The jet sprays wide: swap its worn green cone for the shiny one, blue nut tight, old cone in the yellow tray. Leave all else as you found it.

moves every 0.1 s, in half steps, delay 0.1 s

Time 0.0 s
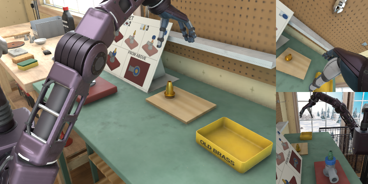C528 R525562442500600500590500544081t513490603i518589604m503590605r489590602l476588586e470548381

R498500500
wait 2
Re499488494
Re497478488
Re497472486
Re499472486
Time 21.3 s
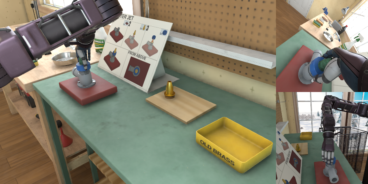C528 R437602507501600499450501587052t512509604i517573605m502573605r489566602l477568592e476534431

R494498499500394500500t501521497i500487499m502492499r500499500e477572534
R494498499500386500500t501517498i499488500m501493499
R494498497502390502500t502516498m501492499r500499500
R494498497502416500500t501509500i499494500m500496500r500500499e441512556
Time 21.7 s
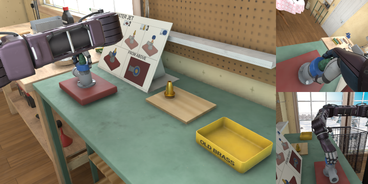C528 R437601507500600499407501538053t511508605i518573605m503572605r489565602l477568592e473549437

R496498496500452500500t500501500i501500500m500501500r500501500
R496496496500498498500t500499500i501503500m500503500r500503500l500502500
R498498496500542498500t500498500i501506500m500506500r500505501l500505500
R500500498500580496500t501493500i500507500m500507500r500512500l500508499
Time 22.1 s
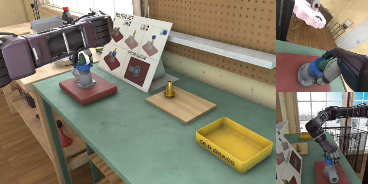C528 R436601507499600500400499502057t511504604i518573606m503573605r489566602l477569592e466551444

R500500500500606498500t502494500i499502500m500503500l500507499e558454438
R498498500502614498500t502498500l500505499
R498498498502606500500t501502500
R496498498502592502500e489400487
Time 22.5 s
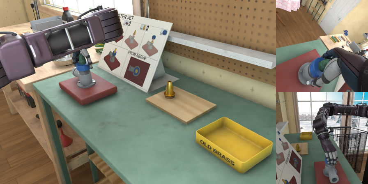C528 R437601507501600499420501560067t512498604i518578606m503578605r489578602l477577591e476543434

R496498500502576502500
R496498498500564500500e449404515
R498498496500560500500e459438514
R498498496500560500500e486484505
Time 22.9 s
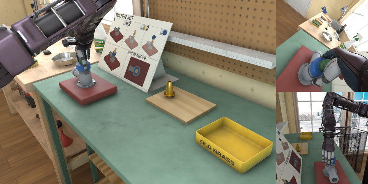C528 R436601507501600500463500593065t513500604i517578606m503578605r489578602l476579590e471524434

R498500500500564500500e508522503
R498498502500584500500
R498498502502606500500
R496498502502622500500
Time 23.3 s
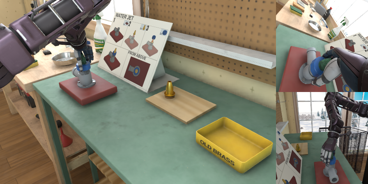C528 R437601506500600499506501600065t513501604i517578606m503578605r489578602l476579590e469525435

R496498500502630498500
R496500498500632498500e408498565
R496500498500632498500e386484563
R496498498500616498500e394488551
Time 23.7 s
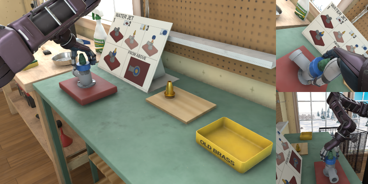C528 R437601507500600500579500562065t513501604i517578606m503578605r489578602l476579590e458526446

R496498498500598498500t500504500i500498500m500497500r500496500l500496501e405494537
R498500498498572500500t500505500i500491500m500495500r500495500l500491501e424496526
R498498498500550500500t500505500i500491500r500495500e439494518
R498496498500528500500t500505500i500501500m500495500r500495500
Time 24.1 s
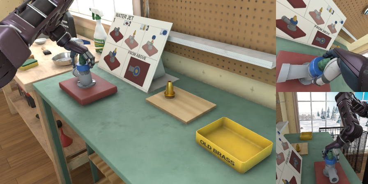C528 R436601507500600500600500499059t513503604i517575606m503575605r489575602l477574591e439525454

R496498498500512500500t500501500m500495500r500495500
Rt501505500i500497500m500499500r500496500
Rt501520498i500488499m500495499
Rt503535493i500480498m501491498
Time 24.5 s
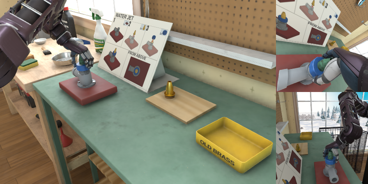C528 R436601507500600500599500486054t512506604i518574606m503572606r489569602l476570591e435524455

Rt503540489i499478497m501488497
Rt504540488i499476496m501486497r500498500l500499500
Rt503538489r500497500l500497500
Rt503534491i499478497m500487498
Rt502529493i499481498m500490498
Rt502523496i500485499m500492499
R498498500t502517498i500488499m501493499
Rt501513499i500490500m501494500
R498500500500486500500t501511499i499492500m501495500
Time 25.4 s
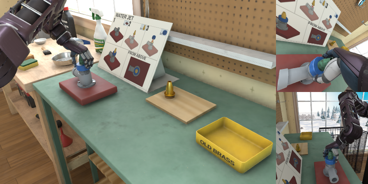C528 R436601507500600500599500486052t512508605i518573605m503572605r489566602l476567591e435525455

R500500500500454500500t501514499i499490500m500493499e539492486
R500500500500420500500t502522497i500486499m500491499e576496472
R500498500500392500500t503533493i500480498m501488498
R498500500500376500500t504537490i500478497m501488498e601494448
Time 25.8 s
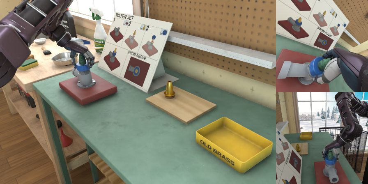C528 R437601507500600499598500522052t512508604i517573605m503571605r489566602l476567591e442524453

R496500500500370500500i500479497e619518438
R496498500500370502500t503534492i499480498
R498498502500370502500t503530494i499482498m501489498
R496500500500376500500t503525496i499484499m501491499e565506443
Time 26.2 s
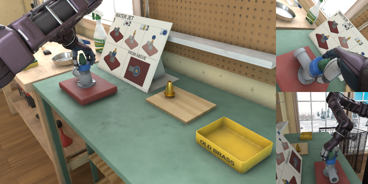C528 R437601507500600499547501588051t512509605i517573605m503572605r489566602l476567591e463525442

R496500500500390500500t502520497i500487499m501493499e548514457
R496500498500404502500t502515498i500489499m501494499
R496500500500418502500t502513499i500491500m501495499
R496498500502424500500t502516499i500489500m501493499
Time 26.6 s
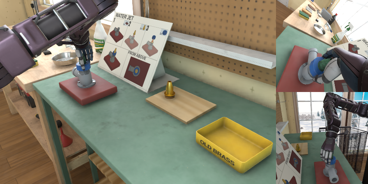C528 R437601507500600499477501597052t512508604i517573605m503572605r489566602l476567591e473528433

R494498501502422500500t502523497i500485499m501491499
R496498498500416500500t503531493i500482498m501490498
R496500498500404500500t504539489i500479497m501488498
R496500498500390500500e472572541
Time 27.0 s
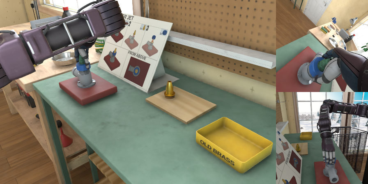C528 R437601507500600500431501573051t512508604i518572605m503571605r489566602l476567591e477540432

R494498499500386500500t504535491i499480497r500499500
R494498497500394500500t503528494i499483498m500490498e434526567
R494498497500428500500t501512499i500493500m500496499
Rt500499500i501501500m500501500r500501500l500501500
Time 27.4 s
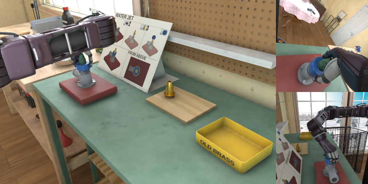C528 R437601507500600500401500511051t512508605i517573605m502571605r489565602l476567591e470551441

R496498496500512498500t500498500i501503500m501503500r500504500l500503500
R496500496500550498500t500497500i500505500m501505500r500506500l500505500
R498500498500586498500t501494500i500507500m500506500r500512500l500512498
R500500498500608498500i500502500m500504500l500510499e553442443
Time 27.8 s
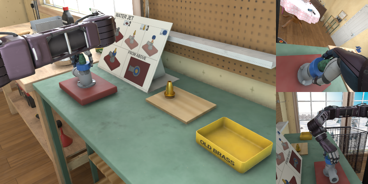C528 R436601507500600500403500524060t511503604i518577605m503575605r489570602l476571591e469550441

R498498498500612500500t501497500
R498498498502604500500t501500500l501501500
R496498498502586500500t500502500
R496498500502572500500
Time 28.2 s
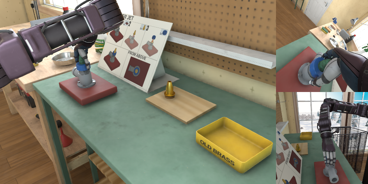C528 R437601507501600500442501581066t513499604i518578605m503578605r489578602l477580590e476537432

R498498498500564502500e449414517
R498498496500562502500e465448511
R498498496500562500500e494498505
R498498500500570500500e507528507
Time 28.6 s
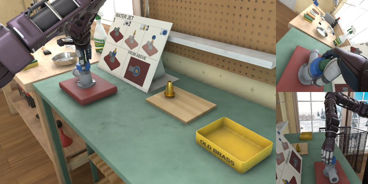C528 R436601507500600500481500598064t512501604i518578605m503578605r489578602l477579590e469521434

R500498502500592500500
R498498502502614500500
R494498503502628498500
R494498501500632498500e422510566
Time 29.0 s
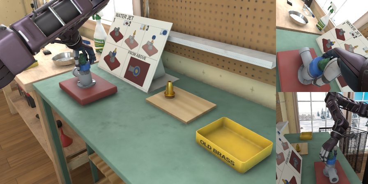C528 R437601507500600500543500590064t512501604i518578605m503578605r489578602l477579590e467525438

R496500498500634500500e394490567
R498500498500626498500e389488559
R496498498500608498500e398492546
R496498498498586500500t500505500i500495500m500495500r500495500l500496502e415496532
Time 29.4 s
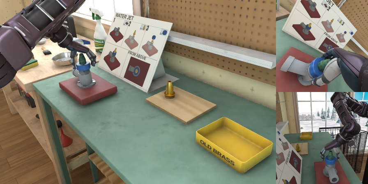C528 R437601507500600500596500527064t512501604i518578605m503578605r489578602l477579590e450525450

R496498498500562500500e430494523
R498498498500540500500t500505500i500495500m500495500r500495500l500496501e449494515
R498498498500520500500t500505500i500495500m500495500r500495500l500494500
Rt500501500i499500500m500495500r500495500l500495500
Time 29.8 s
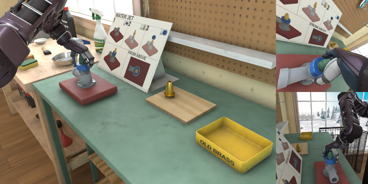C528 R437601507500600500599500489056t512505604i518574605m503573605r489573602l477574592e436524455

Rt501511500i499494500m500497500r500496500l500496500
Rt503527496i499486499m500494499
Rt504541489i499479497m500490498
R498500498500476498500t504540489i499478497m500489498e520498494
R500500498500444498500t504539488i499476496m501486497r500497500l500498500e557500482
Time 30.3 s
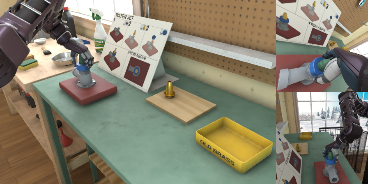C528 R436601507500600500599500488052t512508604i518573605m503572605r489568602l477569592e435524455

R500500498500408500500t504536490i500477497m501486497e585496468
R502500500500386502500t503531493i500480498m501489498
R500500500500372502500t502525496i500484499m501491499e609504445
R498500500500368500500t501519497i499488499m501493499e618524436
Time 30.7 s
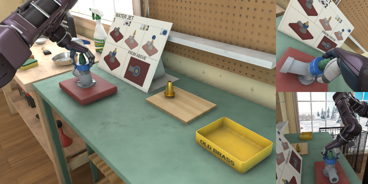C528 R436601507500600500592500539051t513509605i518573605m503572605r489566602l477568592e448523450

R498500500500368500500t500513499i499490500m501494500
R498500500500370500500t500511499i500492500e580514438
R496500498500380500500t500515499i500490500m500494499
R496500498500396502500t501523497i500486499m500492499e544518461
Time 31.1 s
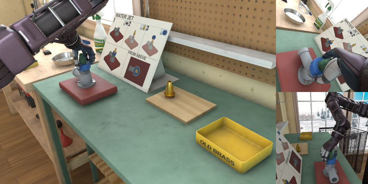C528 R437601507501600499529500596053t512507604i518573605m503572606r489566602l477567592e468526438

R496500498500410502500t502533493i499480498m500489498
R496500500500420502500t504536491i499478497m501488498r500495499e530542481
R496500500500424500500t504534492
R496500500500418500500t503533492i500480497
